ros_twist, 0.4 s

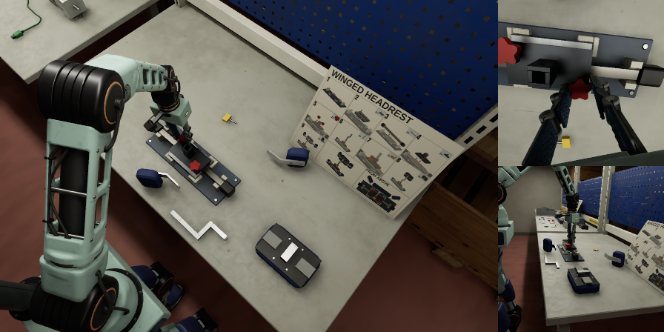R 466 283 933, 3 0 -100, -37 93 -1, 33. Base. Camera 210 -247 1830, 33 30 -90, 68 -73 0

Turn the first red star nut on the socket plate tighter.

twist: {linear: {x: 0.001, y: -0.001, z: 0.000}, angular: {x: -0.03, y: -0.03, z: 1.39}}
gripper: {position: 0.048}
cmd_vel: {linear: {x: 0.000, y: 0.000}, angular: {z: 0.000}}
